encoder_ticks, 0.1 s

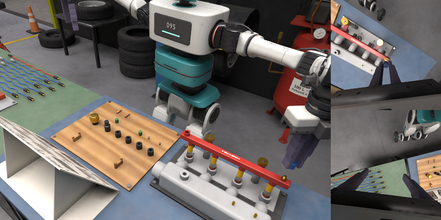R joints 165 75 -136 98 -70 114 -145, 350 -460 307, 0 0 -100, 26 97 0, 128. L joints 89 84 -67 74 83 -111 36, 371 624 201, 0 0 -100, -74 68 0, 19. Torso joints 393. Base. Camera 897 636 651, -61 -53 -60, -67 74 4
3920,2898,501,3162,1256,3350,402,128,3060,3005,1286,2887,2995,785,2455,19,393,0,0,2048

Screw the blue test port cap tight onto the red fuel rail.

3920,2898,501,3161,1256,3350,402,128,3058,3006,1287,2886,2996,785,2474,0,393,0,0,2048
